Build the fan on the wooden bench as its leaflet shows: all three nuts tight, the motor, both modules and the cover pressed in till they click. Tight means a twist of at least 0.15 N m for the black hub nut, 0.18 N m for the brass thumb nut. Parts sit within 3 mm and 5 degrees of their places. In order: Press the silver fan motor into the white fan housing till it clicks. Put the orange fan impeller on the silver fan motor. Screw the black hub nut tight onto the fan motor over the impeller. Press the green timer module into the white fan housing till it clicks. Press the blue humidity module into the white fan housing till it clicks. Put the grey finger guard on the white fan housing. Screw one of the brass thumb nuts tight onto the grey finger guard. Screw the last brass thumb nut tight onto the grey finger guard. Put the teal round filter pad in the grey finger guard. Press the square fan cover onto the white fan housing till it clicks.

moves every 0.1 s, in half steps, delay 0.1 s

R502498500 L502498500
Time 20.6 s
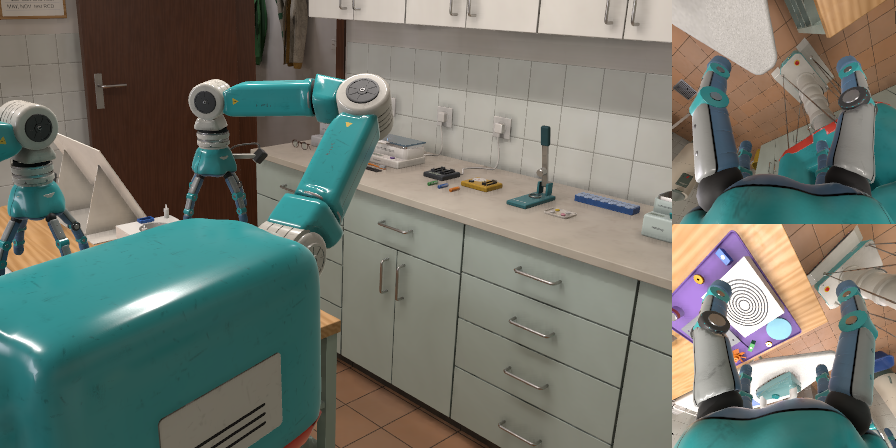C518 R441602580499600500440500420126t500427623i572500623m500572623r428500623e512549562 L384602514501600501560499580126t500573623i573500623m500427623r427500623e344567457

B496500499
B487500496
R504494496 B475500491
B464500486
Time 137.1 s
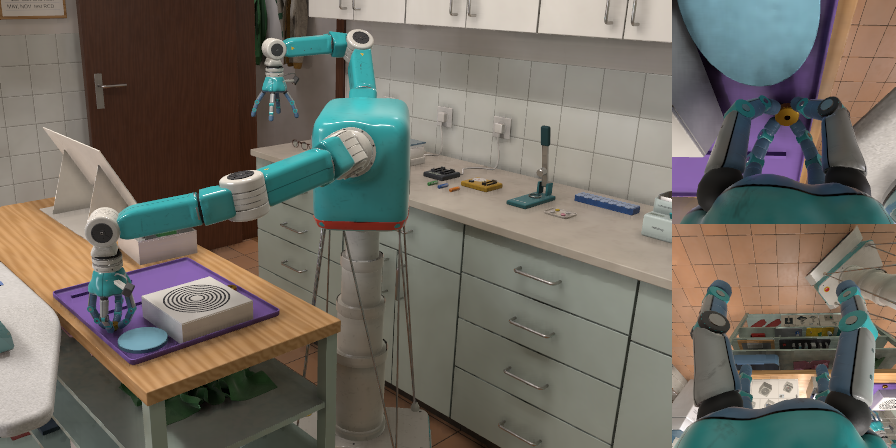C518 R449602849499600500491500400126t500427623i572500623m500572623r428500623e519549871 L384667590499600501494501400020t500519623i515500621m500486622r481500623e453603610

L499464518t500490496m500511495r516500493
L500464532r516500492
L500464550t500489495i490500495m500512494
L499466568500498500500i489501495r517500492
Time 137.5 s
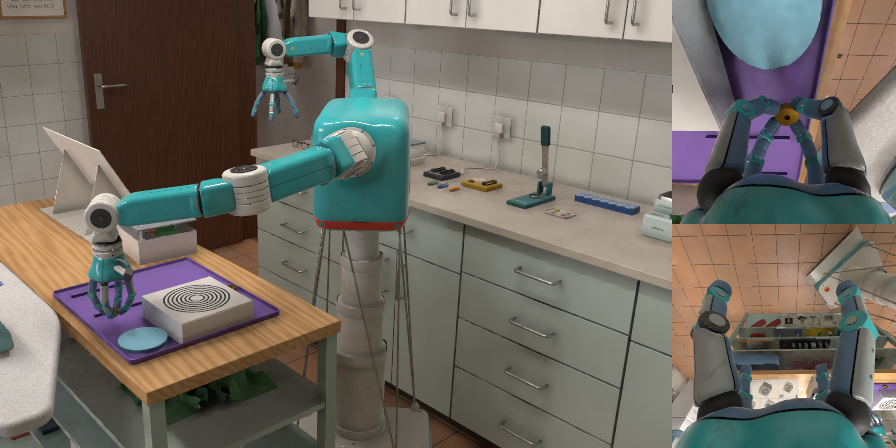C518 R449602849499600500491500400126t500427623i572500623m500572623r428500623e519549871 L383660596499600501494500400020t500519623i515500622m500486622r481500623e455599608

L499468586500496500500i489501495
L499470598500496500500t500488495i489501495m500513494
L498472602500496500500i488501494r518501491
L498474604500496500500t500487494i487501494m500514493r519501490
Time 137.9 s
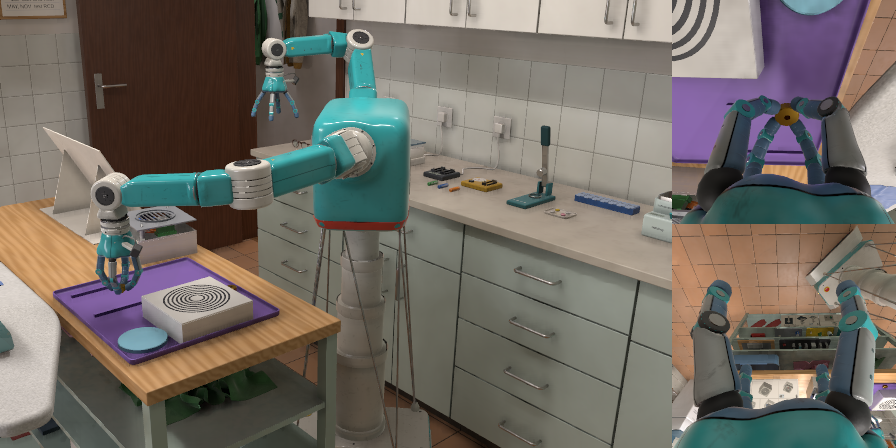C518 R449602849499600500491500400126t500427623i572500623m500572623r428500623e519549871 L383654616499600500497500400020t500519623i515500622m500486622r481500623e454596608

L498474604502494500500i487501494r519501490
L500474604502494500500i487501493
L500474604500496500500i487501493m500515492r520501489
L498474604500496500500
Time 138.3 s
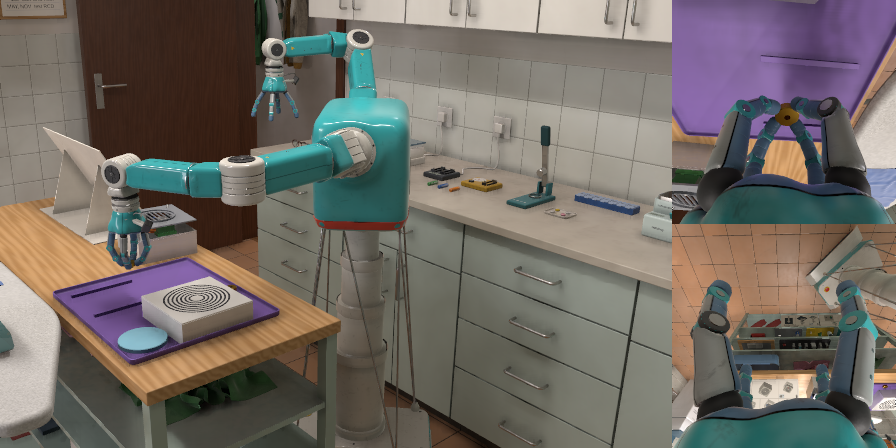C518 R449602849499600500491500400126t500427623i572500623m500572623r428500623e519549871 L383649639499600501501501400020t500519623i514500622m500486622r481500623e449595613

L498474604500494500500
L498474604
L500474604500496500500
L500474604500494500500t500486493i487501493r520501489
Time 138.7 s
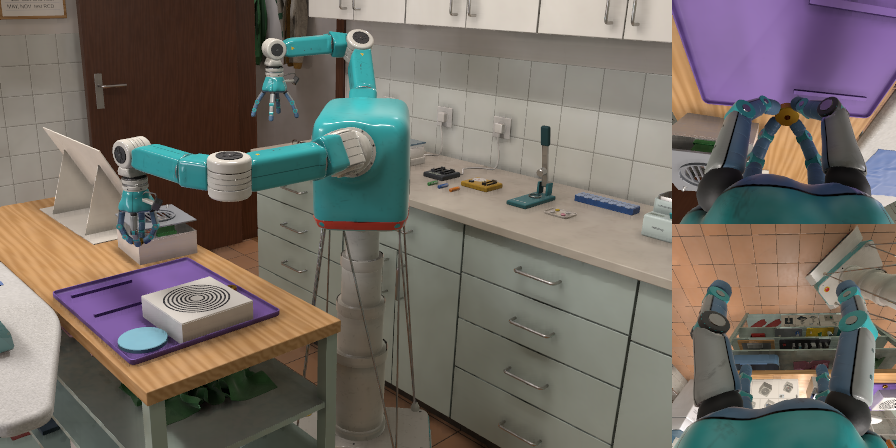C518 R449602849499600500491500400126t500427623i572500623m500572623r428500623e519549871 L382644662500600500504500400020t500519623i514500622m500486622r482500623e440595623

L500476604502494500500i487501493r520501489
L500476604502496500500i487501493r520501489
L498482604500496502500i487502494m499514493r520501489
L498486606500494502500i487502494r520501489
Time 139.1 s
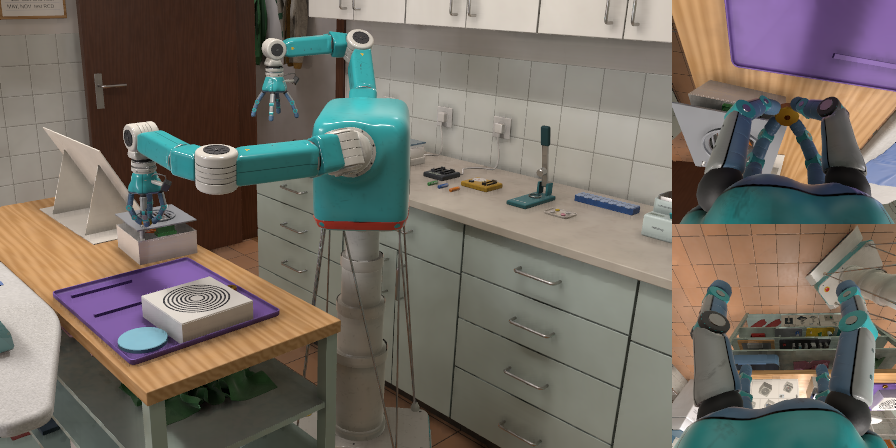C518 R449602849499600500491500400126t500427623i572500623m500572623r428500623e519549871 L382640686500600501508501400020t500519623i514500622m500486622r482500623e432595637

L500490606500494500500i487502494r520501489
L500492604500496500500i487502493r520502489
L500494604500496502500i487502493r520502489
L500492606500494502500i487502494r520502489
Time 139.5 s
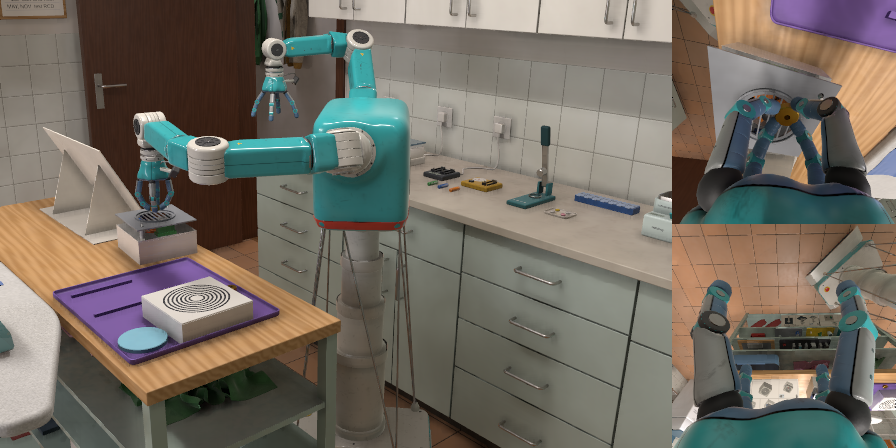C518 R449602849499600500491500400126t500427623i572500623m500572623r428500623e519549871 L381639709500600501512501401020t500519623i515500622m500486622r482500623e426594656

L500492604i487502494m499514493r520502489
L499494598500496500500i487502494m499514493r520502489
L502494574i487502493m499514493r520502489
L501494544i487502493m499514493r520502489
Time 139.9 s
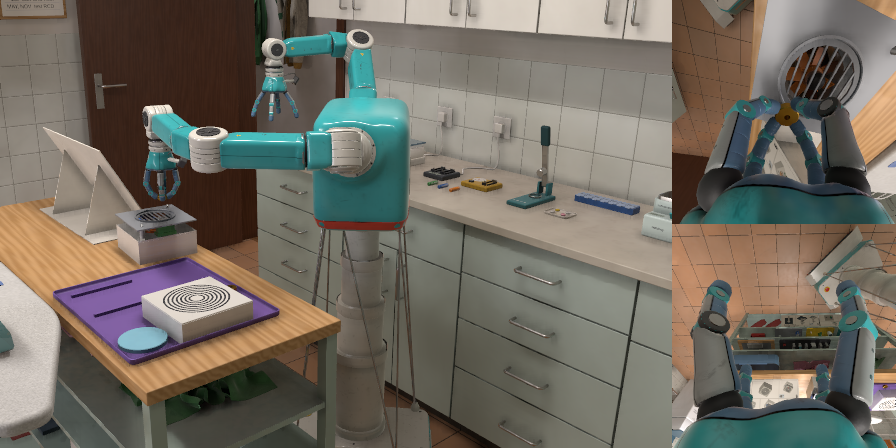C518 R449602849499600500491500400126t500427623i572500623m500572623r428500623e519549871 L380638731500600500516500401020t500519623i515500622m500486622r482500623e425592676

L502494522i487502493m499514493r521502489
L501496512i487502493r521502488
Li487502493r521502488
Li487502494m499514493r521502489
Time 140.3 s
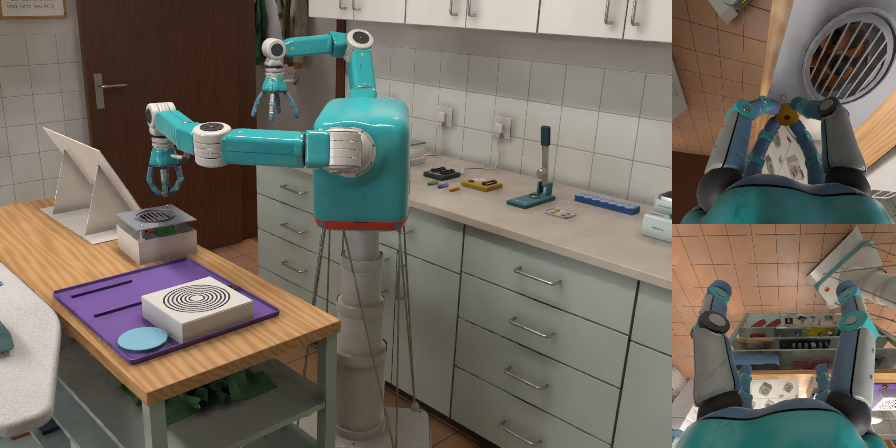C518 R449602849499600500491500400126t500427623i572500623m500572623r428500623e519549871 L380638736500600500516500401020t500519623i515500622m500486622r482500623e425592680

Li487502494m499514493r521502489
Li487502493m499514493r521502488
Li487502493m499514493r521502488
Li487503493m499514493r521502488
Li487503493m499514493r521502488
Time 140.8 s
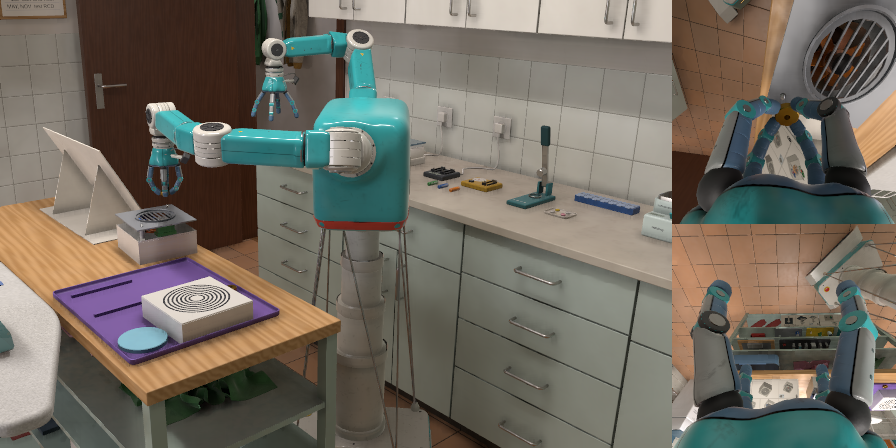C518 R449602849499600500491500400126t500427623i572500623m500572623r428500623e519549871 L380638736499600501516501401020t500519623i515500622m500486622r482500623e425592680

Li487503493m499514493r521502488
Li487503493m499514493r521502488
L502498500i487503493r521503488
L504516504i487503493m499513493r521503488
L507534508i487503493m499513493r521503488
L504532506i487503493m499513493r521503488
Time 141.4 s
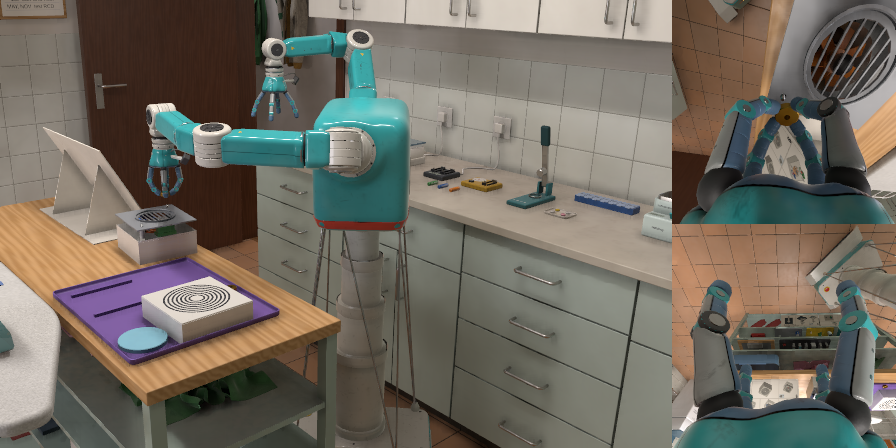C518 R449602849499600500491500400126t500427623i572500623m500572623r428500623e519549871 L381641737499600501516501401020t500519623i515500622m500486622r482500623e425594680

L502520502i487503493m499513493r521503488
L502510500i487503493m499513493r521503488
L502504500500504500500i488503493r521503488
L502500500500540500500i488503493r521503488
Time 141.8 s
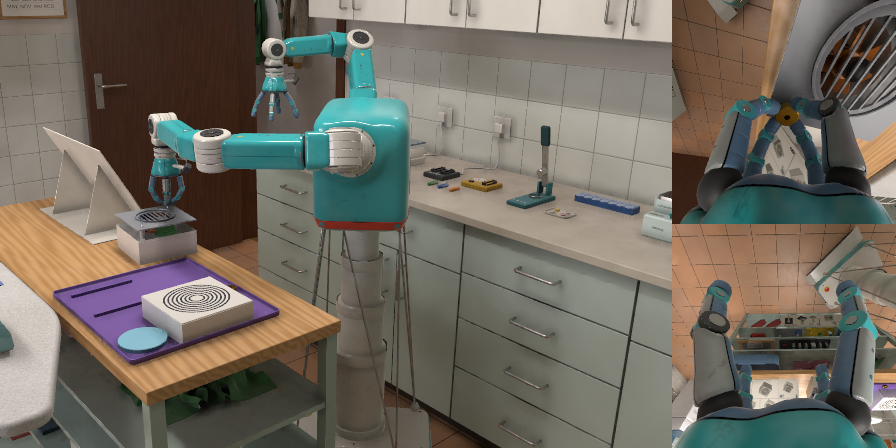C518 R449602849499600500491500400126t500427623i572500623m500572623r428500623e519549871 L381646737499600501516501401020t500519623i515500622m500486622r482500623e425596680

L504500500500582498500i487503493r521503488
L504500500500602498500i487503494m499513494r521503488
L504502498500608500500i488503494r521503488
L504500498500608500500i487503494r520503489
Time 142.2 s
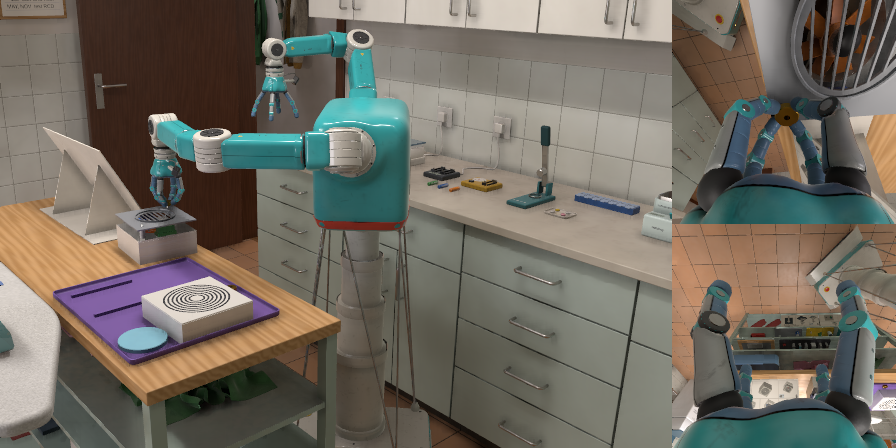C518 R449602849499600500491500400126t500427623i572500623m500572623r428500623e519549871 L381646737500600500457500410020t500519623i515500622m500486622r482500622e425595679

L504500498500608498500i487503494r521503489
L502502498500608498500i487503494r521503489
L502502498500608500500i487503494r521503489
L502500498500608500500i487503494r521503489
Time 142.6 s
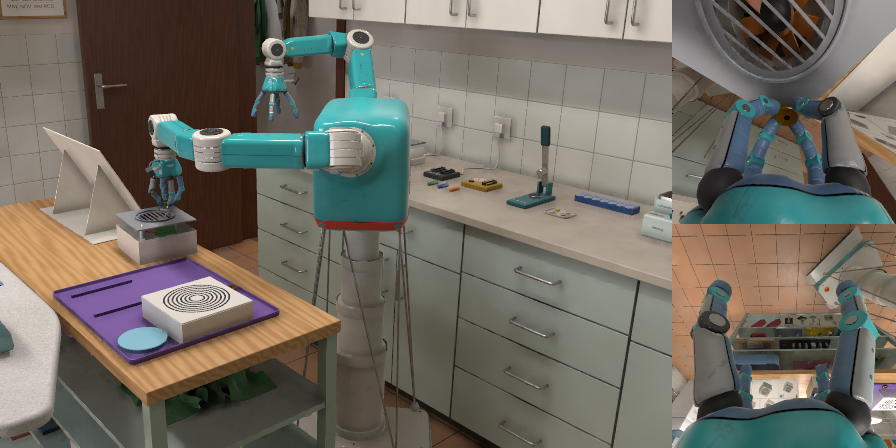C518 R449602849499600500491500400126t500427623i572500623m500572623r428500623e519549871 L381646736500600501405500469020t500519623i515500622m500486623r482500622e425595678

L502502498500608498500i487503494r521503489
L500502498498608498500i487503494r521503489
L500502498498606500500i487503494r521503489
L500502498500608498500i487503493r521503488
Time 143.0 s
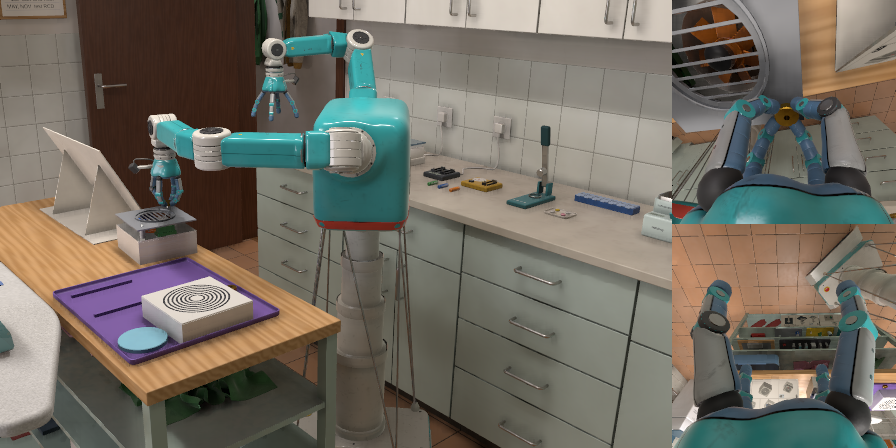C518 R449602849499600500491500400126t500427623i572500623m500572623r428500623e519549871 L381646736499600500412499548020t500519623i515500622m500486623r482500622e425594678

L500502498500608498500i487503493r521503488
L500502500500608500500i487503493r521503488
L500502500500608500500i487503494m500513494r521503489
L500502500498608498500i487503494r521503489
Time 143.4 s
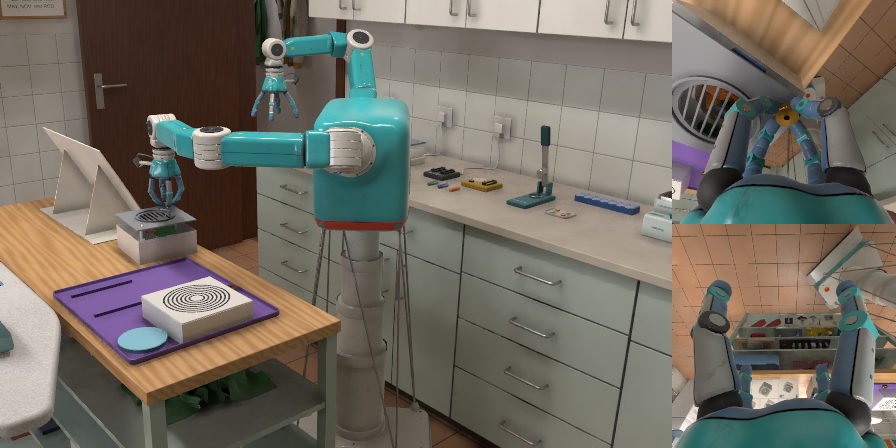C518 R449602849499600500491500400126t500427623i572500623m500572623r428500623e519549871 L380646736499600501474499597020t500519623i515500622m500486623r482500622e425594678

L500502500498608498500i487503494r521503489
L500502500500606500500i487504493r521503488
L500502502500606500500i487504493r521503488
L500502502498608498500i487504493r521503488
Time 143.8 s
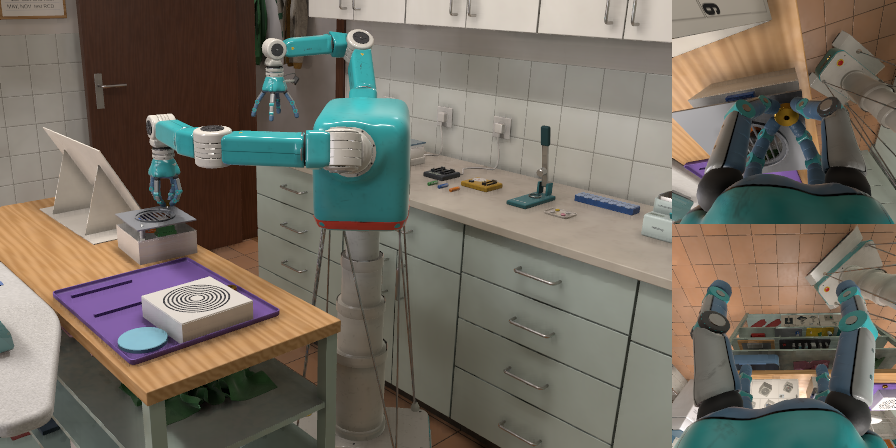C518 R449602849499600500491500400126t500427623i572500623m500572623r428500623e519549871 L380646736499600501552499586020t500519623i515500622m500486623r482500622e425593679

L500502502498608498500i487504494r521503489
L500502502500608500500i487504494r521503488
L502502502500608500500i488504494r521503488
L502502502500608500500i488504494m500512494r521503488
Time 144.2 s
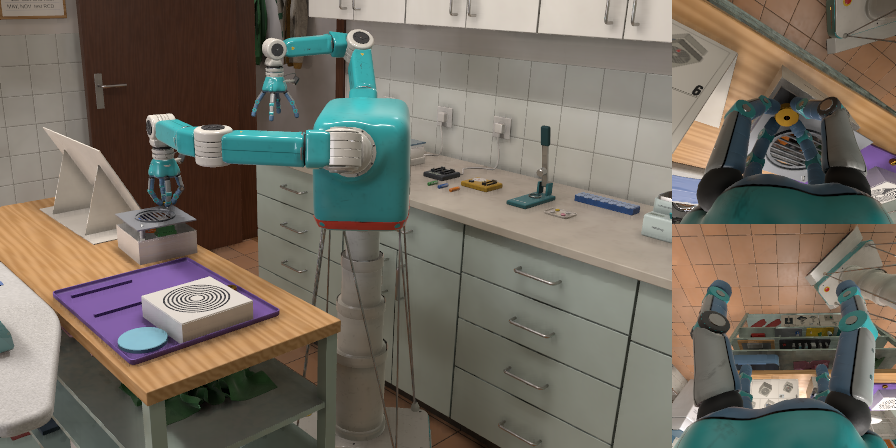C518 R449602849499600500491500400126t500427623i572500623m500572623r428500623e519549871 L380646737499600501598500521020t500519623i515500622m500486623r482500622e425593680

L502502502500608498500t500489495i490503495m500510495r517502491
L502502502498608498500t500496498i496501498m500504498r507501497
L502502502498602500500t500501500i501500500m500499500r499500500
L502502500500566500500t500502500i502500500m500498500r498500500
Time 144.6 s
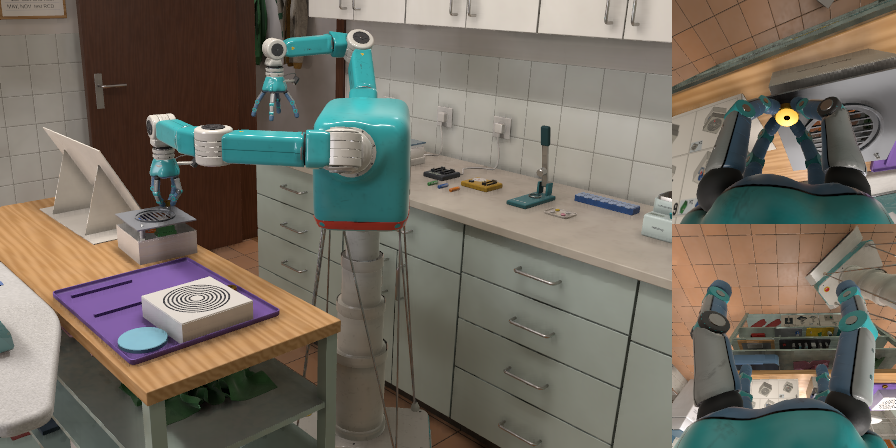C518 R449602849499600500491500400126t500427623i572500623m500572623r428500623e519549871 L380646737500600500583500444021t500520623i515500622m500485623r481500623e425593681

L502502500500526500500t500503500i503500500m500497500r498500500
Li504500500m500496500r497500500
L502496500t500502500m500497500r498500500
Lt500501500i504500500m500495500r499500500
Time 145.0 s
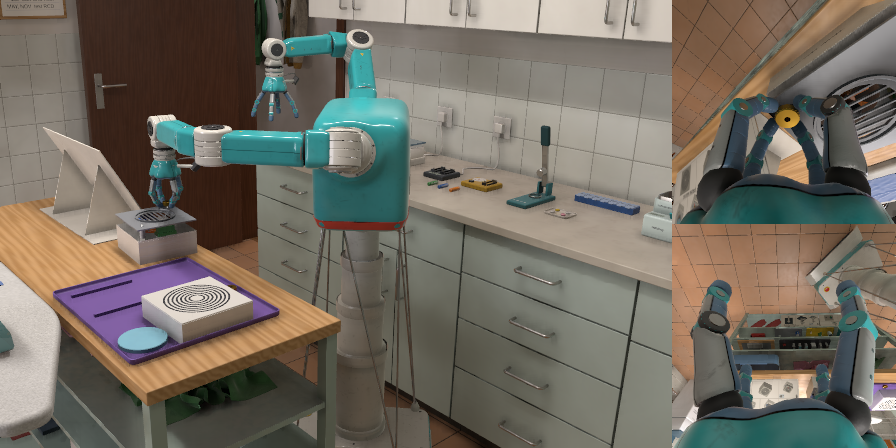C518 R449602849499600500491500400126t500427623i572500623m500572623r428500623e519549871 L380647737500600500570500429028t500523623i519500622m500482623r478500623e425593681

Lt500500499
Lt500499500i503500501m500496501
Lr499500500
hold
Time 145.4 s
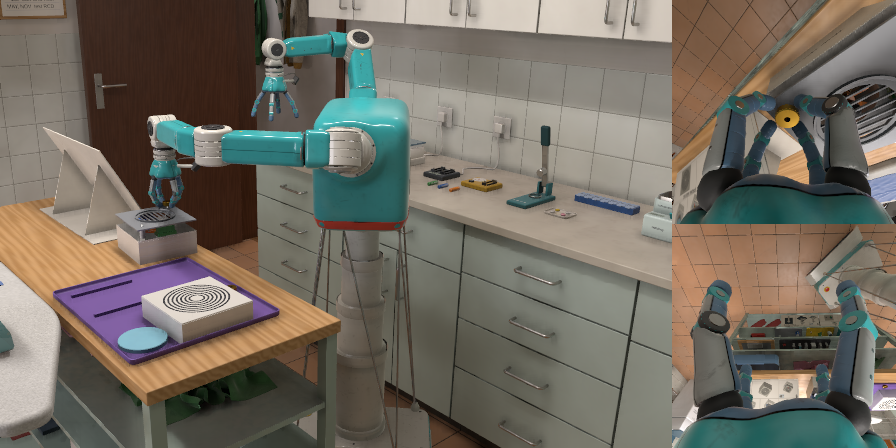C518 R449602849499600500491500400126t500427623i572500623m500572623r428500623e519549871 L380647737500600500570500429032t500523623i523500623m500477623r477500623e425593681

hold
L502494498500454500500
L502492496500408500500e502506494
L502492498500392502500
L502496498500390502500
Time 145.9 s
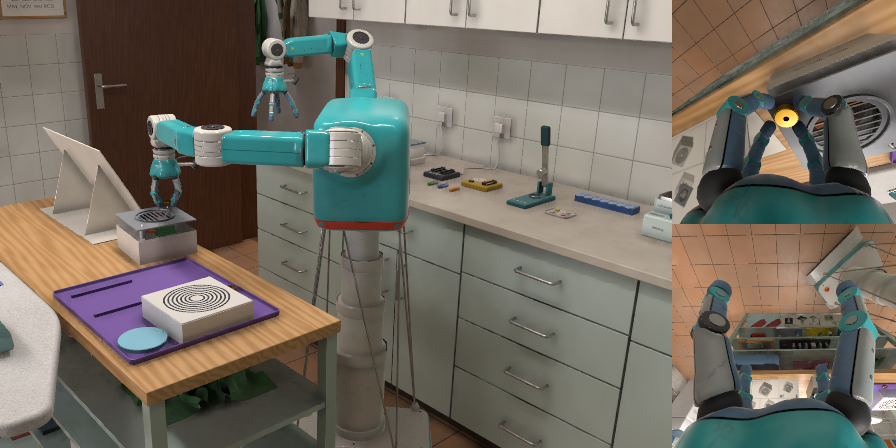C518 R449602849499600500491500400126t500427623i572500623m500572623r428500623e519549871 L380646737500600500594500466032t500523623i523500623m500477623r477500623e425593680

L502494498502390500500
L502494498502392500500
L502494498500390502500
L502494498500390502500
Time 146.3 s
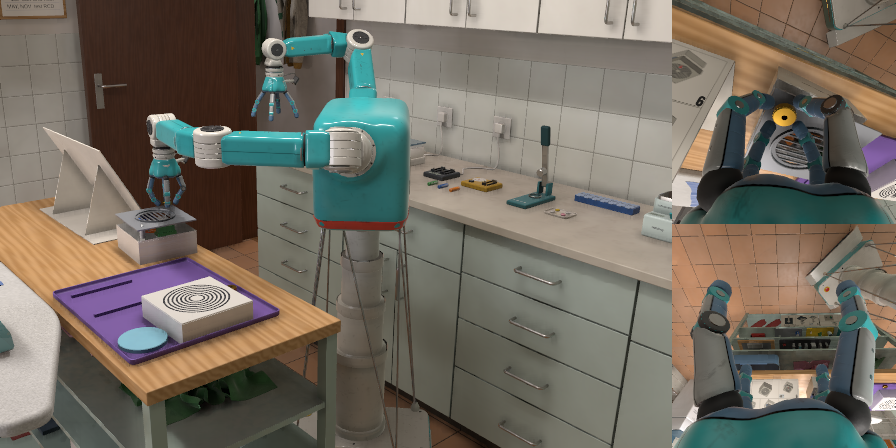C518 R449602849499600500491500400126t500427623i572500623m500572623r428500623e519549871 L381646736500600501588500547032t500523623i523500623m500477623r477500623e425593679

L502494498500390500500
L502494500500390500500
L502496500500392500500
L502496500500392502500
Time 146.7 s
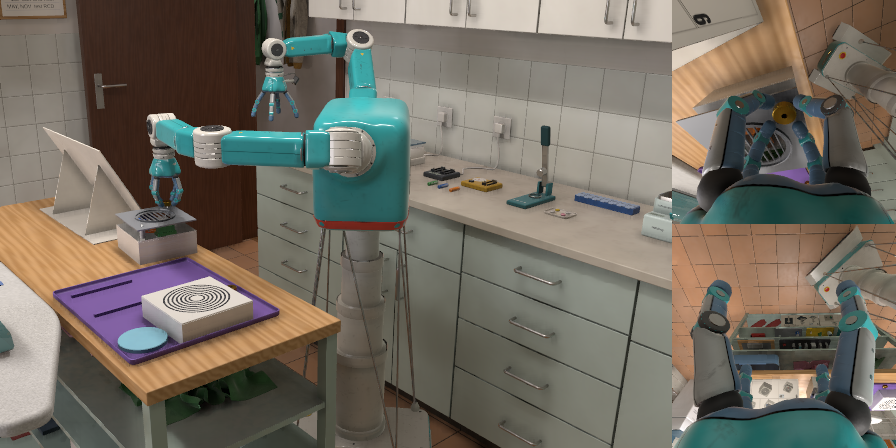C518 R449602849499600500491500400126t500427623i572500623m500572623r428500623e519549871 L381645736500600500524500597032t500523623i523500623m500477623r477500623e425593679

L502496500500390502500
L502496500500390500500
L500496500500390500500
L500496500500390502500
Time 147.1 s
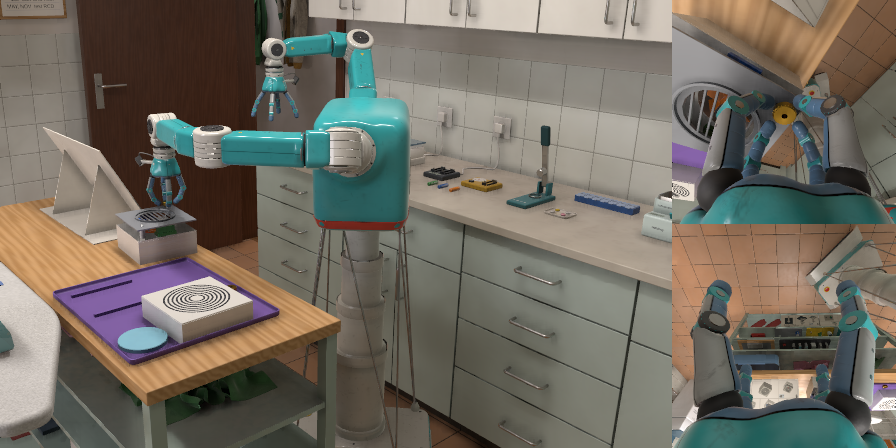C518 R449602849499600500491500400126t500427623i572500623m500572623r428500623e519549871 L381645736500600501445500583032t500523623i523500623m500477623r477500623e425593679

L502496500500390502500e502508496
L502496500500392500500
L502498500500392500500
L502498500500390500500
